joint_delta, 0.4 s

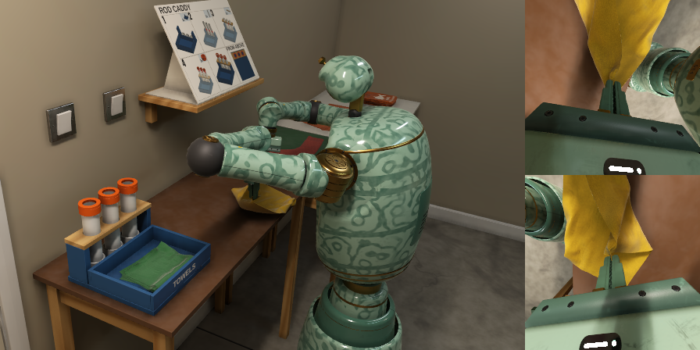R joints 91 37 -74 120 -127 113 114, 424 -94 114, -3 19 -98, 94 35 4, 2. L joints 119 42 -104 138 113 -78 33, 362 95 118, 8 -24 -97, -99 -11 -5, 2. Torso joints 244. Base. Camera -193 1317 805, 36 -83 -42, -90 -43 7

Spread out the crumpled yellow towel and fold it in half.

R537547619642521564720498 L595530565492631453423499
